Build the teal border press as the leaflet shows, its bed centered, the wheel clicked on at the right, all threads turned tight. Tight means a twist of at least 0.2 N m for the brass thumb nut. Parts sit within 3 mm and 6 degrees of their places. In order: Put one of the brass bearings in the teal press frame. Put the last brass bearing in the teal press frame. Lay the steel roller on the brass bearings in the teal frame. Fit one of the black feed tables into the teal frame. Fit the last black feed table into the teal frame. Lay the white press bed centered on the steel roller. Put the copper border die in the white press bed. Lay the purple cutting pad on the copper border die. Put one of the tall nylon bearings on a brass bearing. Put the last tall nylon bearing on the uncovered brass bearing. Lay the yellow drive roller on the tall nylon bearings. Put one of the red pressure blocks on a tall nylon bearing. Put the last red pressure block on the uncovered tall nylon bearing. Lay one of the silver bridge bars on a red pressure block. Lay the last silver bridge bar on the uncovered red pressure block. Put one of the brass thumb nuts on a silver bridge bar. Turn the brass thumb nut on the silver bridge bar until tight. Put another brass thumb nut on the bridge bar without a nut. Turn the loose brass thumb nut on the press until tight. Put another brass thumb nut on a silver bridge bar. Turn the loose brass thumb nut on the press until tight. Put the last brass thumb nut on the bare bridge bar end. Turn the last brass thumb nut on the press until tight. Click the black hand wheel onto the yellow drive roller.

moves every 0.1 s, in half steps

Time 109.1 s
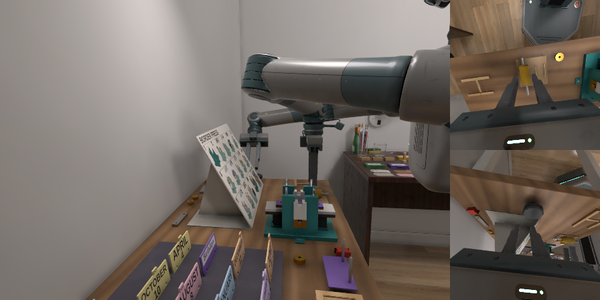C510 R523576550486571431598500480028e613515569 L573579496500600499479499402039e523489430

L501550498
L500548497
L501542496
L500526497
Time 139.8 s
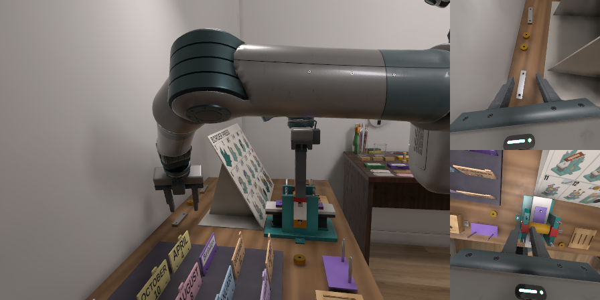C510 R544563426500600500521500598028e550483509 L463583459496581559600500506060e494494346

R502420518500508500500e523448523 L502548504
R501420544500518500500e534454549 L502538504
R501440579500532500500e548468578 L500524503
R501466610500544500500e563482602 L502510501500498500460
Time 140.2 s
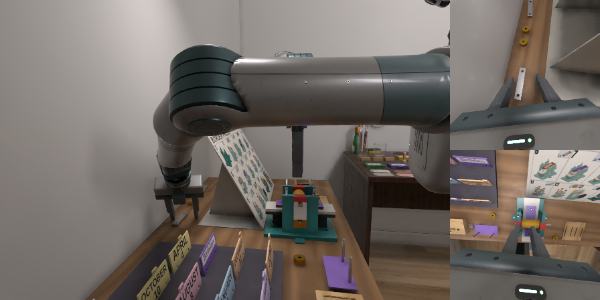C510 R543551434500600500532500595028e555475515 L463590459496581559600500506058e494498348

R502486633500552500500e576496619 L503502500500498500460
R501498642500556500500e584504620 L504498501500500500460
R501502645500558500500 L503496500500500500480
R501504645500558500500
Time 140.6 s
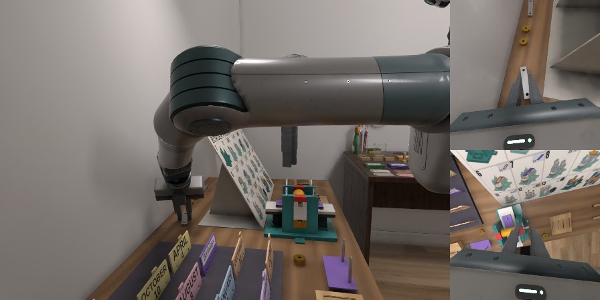C510 R543550454500600499557501583028e568474535 L463591459496581559600500507017e494499348

R503504646501558498500 L503496500
R503504646501558498500e602516596
R500504646503560500500e603514587
R500504646502560501500e604516578
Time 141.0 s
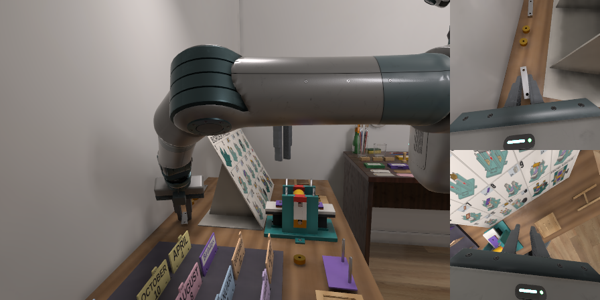C510 R543551481500600499583500556028e585477551 L463590459496581559600500507017e494498348

R500504646502558501500e603518569
R501504645502558501500
R501502645502558501500
R501502645503560500500
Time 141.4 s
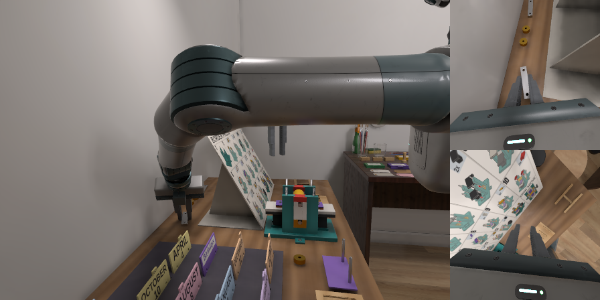C510 R542552505500600499597500526028e602480562 L463590459496581559600500507017e494498348

R500502646501560498500
R500504646501558498500e574514530
R499504644502558501500
R495506643502556501500
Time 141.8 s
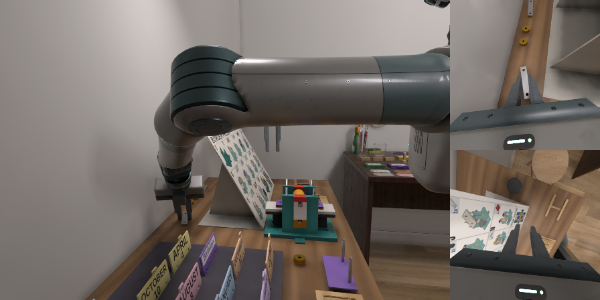C510 R542553529500600499600500492028e616483568 L463590459496581559600500507017e494498348

R489506641499550502500
R475514636494538501540
R458520629490524503540
R434528605481516506540
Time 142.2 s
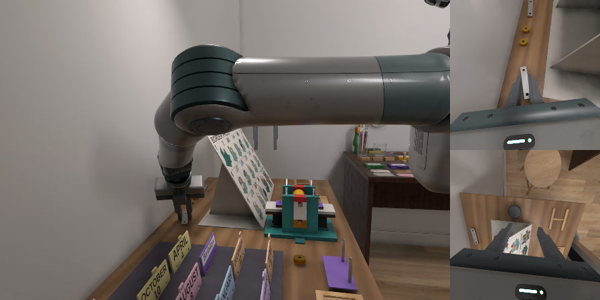C510 R537556551499600494596499472071e622487571 L464590459496581559600500507017e494498348

R407536569470512511516 L501498498
R384540529460512516500e422544482
R368542493455512519500e408552475
R363542470452512523500e400558469
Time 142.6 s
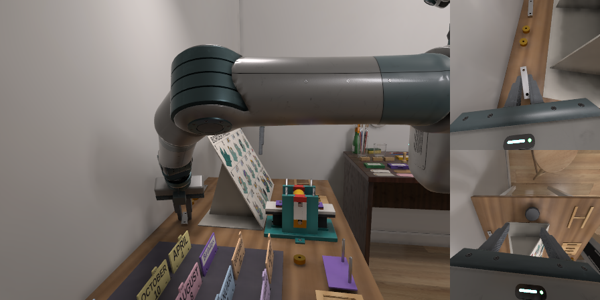C510 R519563557491596472594498465085e612493569 L463590460496581558600500507017e494498348

R363542455452512523500
R371542447455512522500
R383540440461510521500
R395538434467510519500
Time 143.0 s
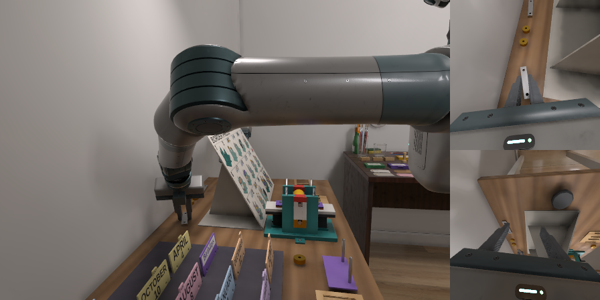C510 R499570549479584451591499459085e598504563 L463590460496581558600500507017e494498348

R407536430472508515500
R421536428476506513500
R433534429483504510500
R442532430487502508500
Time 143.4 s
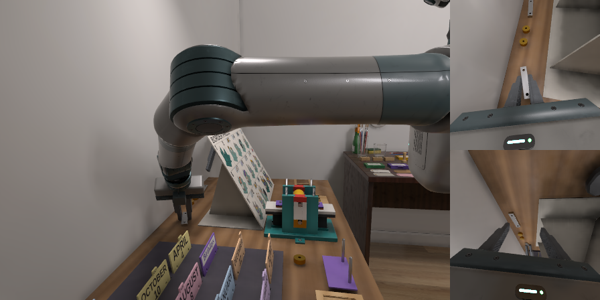C510 R486576539472576441590499457085e588513557 L463590459496581559600500507017e494498348

R451530431490502508500
R458528434491502506500
R467524443
R477516457496502502500
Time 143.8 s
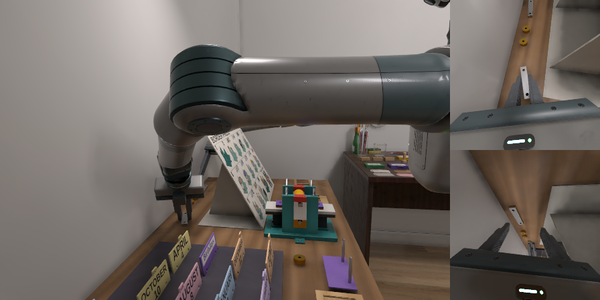C510 R479581528470572438590500456085e582518552 L463590459496581559600500507017e494498348

hold
R496502488
R502498494499500502500
R502498497
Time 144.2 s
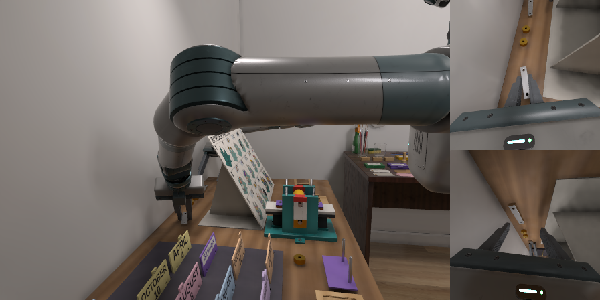C510 R477581526469572438590500456085e581519551 L463590459496581559600500507017e494498348

hold
hold
R502516497 L504478498500502500500
R502532494 L509458491500508500500
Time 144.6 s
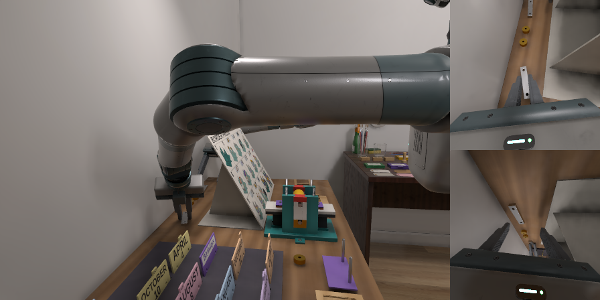C510 R477583526469572437590500456085e581520551 L464589459497581559600500506017e494498348

R502546494 L526434474499524502500
R501544496 L549424451499546502500
R502530497 L570422427500568500500
R504516498502500501460 L587426410501584498500
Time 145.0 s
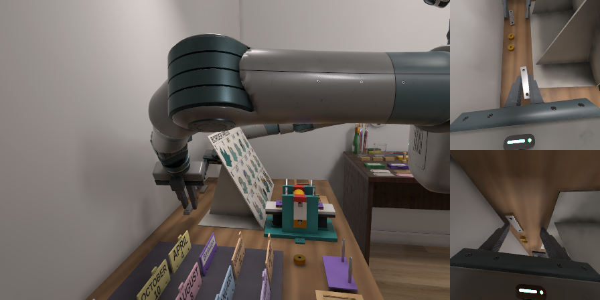C510 R477590526469571437590500456085e580524549 L471578452511582557598501481017e495497339

R503504500502500501460 L594430400501594498500e511514446
R503500500500500500460e490498490 L598430395501598498500
R503498500500502500460 L601428395501598498500
R502498501500502500460 L602426400498592499500
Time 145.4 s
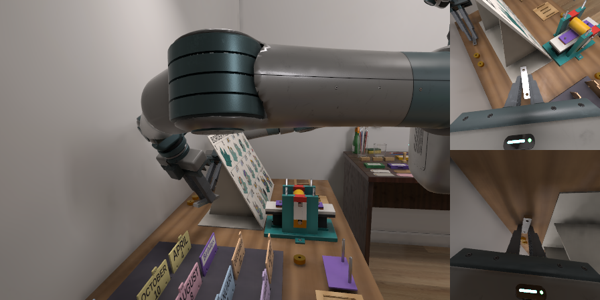C510 R477590526469571437590500456017e580524549 L484568437535581546579501439017e497497330

R503498500500500500482 L609426418498574499500
L616426439498554499500
L626434463498544499500
L635446482498546499500e499474512
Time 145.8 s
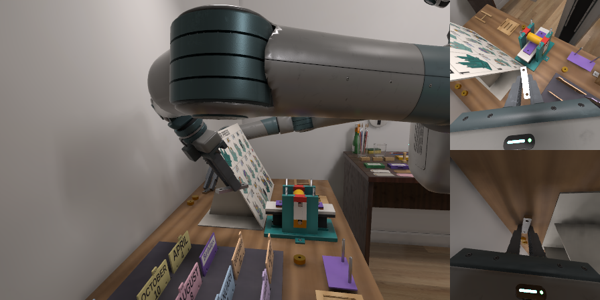C510 R477590526469571437590500456017e580524549 L502557426549582531553501415017e499493325

L644462493498558499500e490480542
L646474500500570497500e483484569
L647484503500578497500e479492593
L643490502498580499500e479496610
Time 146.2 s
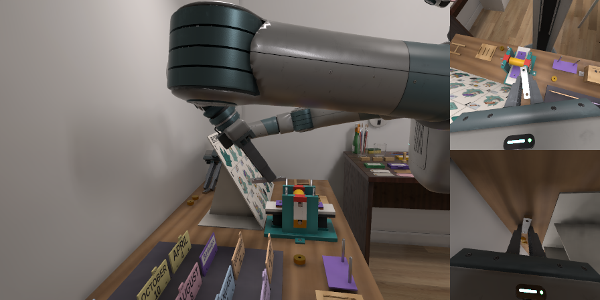C510 R477590526469571437590500456017e580524548 L528552425557581508514500401017e497489333

L626496501498574499500e483496608
L605502500500564500500
L573516500500544500500
L544526499500526500500
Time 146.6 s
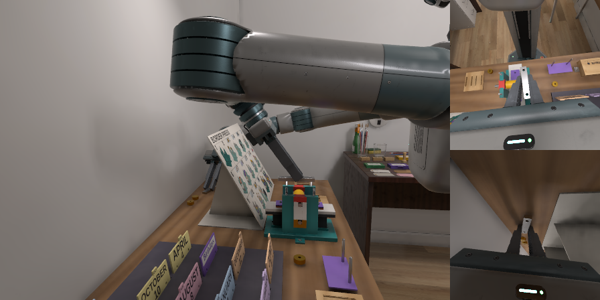C510 R477590526469571437590500456017e580524548 L543552426557582489482499402017e495489349

L521524498
L508514499501504498500
hold
hold
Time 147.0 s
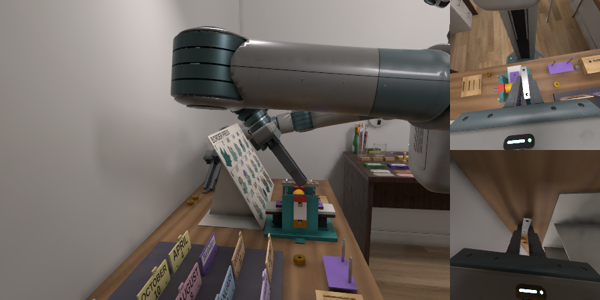C510 R477590526469571437590500456017e580524549 L546555426557581486477500403017e494491352

L501498498
hold
hold
R502498497
R502498494
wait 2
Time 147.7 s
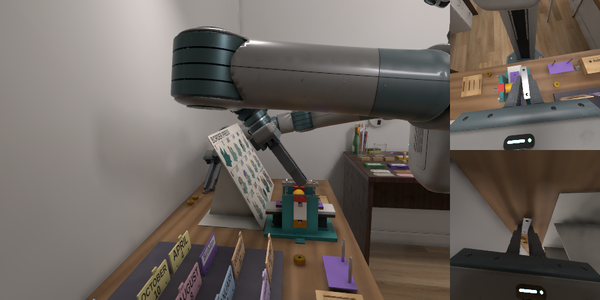C510 R477590526469571437590500456017e580523549 L546555426557581486477500403017e494491352

hold
L501502496499500502500
L502508494
L502512494
L501514496
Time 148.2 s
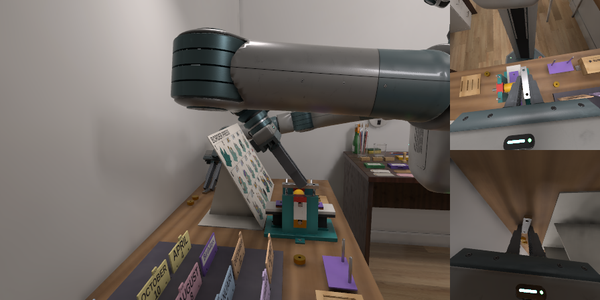C510 R477590526469571437590500456017e580524549 L546557425556581486477499403017e494491352

L500518497500498500500
L501520498
L501522498
L501520498
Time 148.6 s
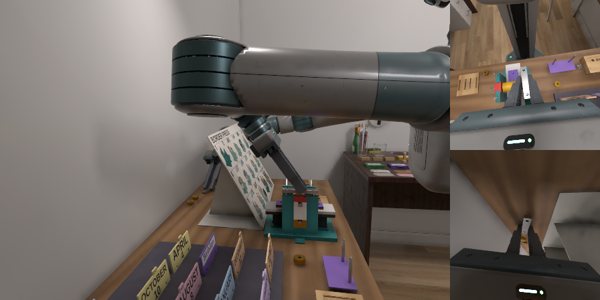C510 R477590526469571437590500456017e580524549 L545560425556581486478499403017e494494351

hold
L501506498
hold
hold
hold
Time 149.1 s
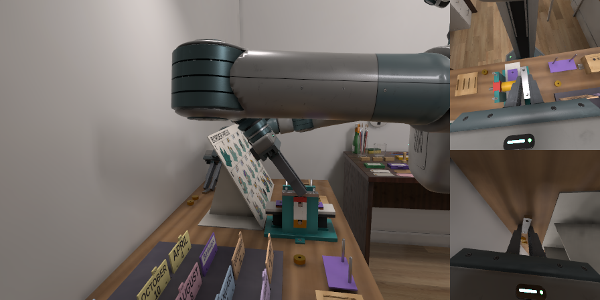C510 R477590526469571437590500456017e580524549 L545562425556581486478499403017e494495351

L502500497500500500510
L502500497500500500508
hold
L501498498
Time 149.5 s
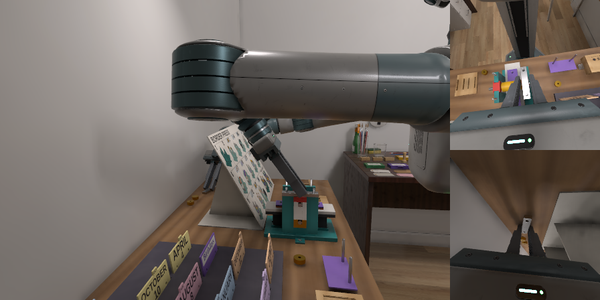C510 R477590526469571437590500456017e580524549 L546562425556581486478499403025e494495351

R504486498 L501488498
R507468500503498500500 L501468498e502478504
R524450514506488499500 L493450500500494500500
R549438534510474497500 L481436499500482500500
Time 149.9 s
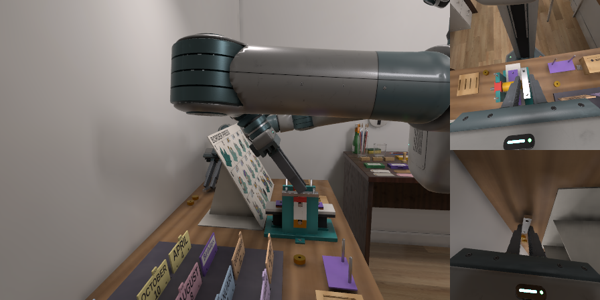C510 R478587526470572438590500457017e581521550 L545558425557581486478499402025e494492351

R576436556512460496500 L454446500500462500500
R594438571516448494500 L423468502500436500500e512490413
R607442577518442495500 L393494503500416500500e518500388
R615444580519440497500 L373512504503400500500e523512380
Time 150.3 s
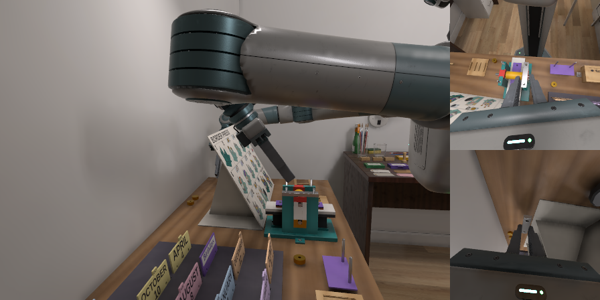C510 R489578535485577438597501477017e580514551 L537552426558582500501498400025e496489339

R621446578519440497500 L362522506503394500500e528516380
R627446577518440498500 L357526505503390500500e531516390
R632448570517440500500 L354528513504394498500e527514416
R636452564516442501500 L355528523505398496500
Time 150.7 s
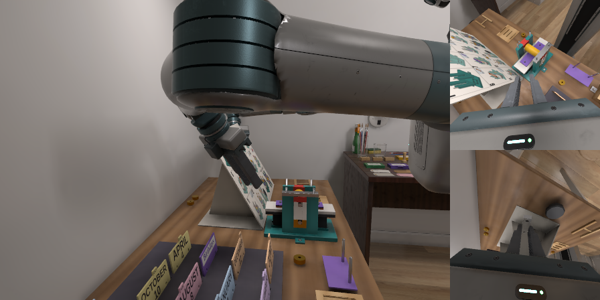C510 R511569550507584446599501514017e586506556 L512556427546581537563499423025e501491320

R635454544515448503500 L358530542512408494536
R634454518512454504500 L367530561517418493500
R623456478509464501500 L379532579524434490500
R604458436504476501500e590474539 L392530595529448491500e482556536
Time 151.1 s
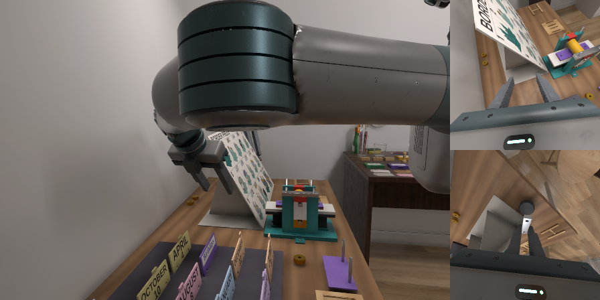C510 R532562554518588457592501540017e603500566 L489561436526575560592499460061e502496316

R583464399501482498500 L404532609533458491500e477564557
R563468375497484498500 L417536618533464494500
R548474362493480495500 L430542622531466495500
R532478356489474495500 L443548626527468497500
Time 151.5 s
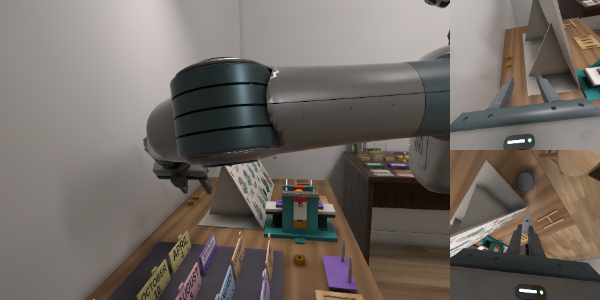C510 R543557537523588459587500549017e613497569 L474567454515562577598499482061e498506325

R522484354489468495500e449500482 L459552628523470499500
R517488353489464492500e429498472 L474560628517472500500
R513488353489462492500 L486560622513476502500
R513486353490462490500 L492554609510478502500
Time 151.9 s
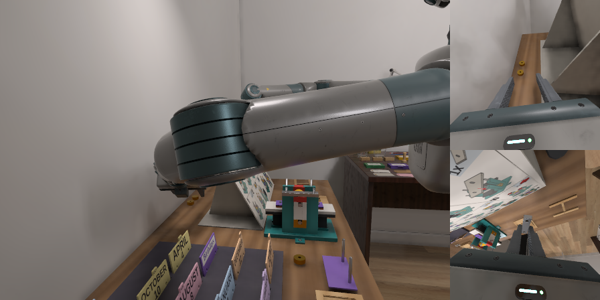C510 R546555514534585460576500565017e605496566 L468577474503554584600499498061e495515340

R513488353490462490500 L496544590508484503500
R513486355491462491500e401504446 L497530564506494502500
R513488355491462491500e399504439 L500518539
R512488357491462491500e397504431
